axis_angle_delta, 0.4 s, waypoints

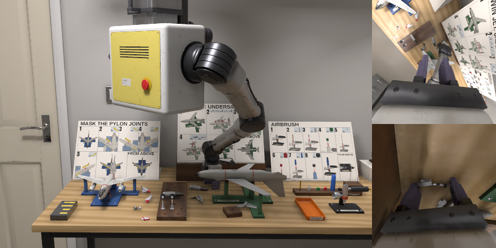R 406 100 13, -1 0 -100, -32 -95 0, 65. L 301 128 512, -2 26 -97, 100 10 0, 27. Base. Camera -791 -967 643, 68 70 -21, 72 -69 0

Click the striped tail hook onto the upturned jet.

right position: 0.0 0.0 0.0; gripper: 5.9
left gripper: 2.1
base: 0.0 0.0 0.0
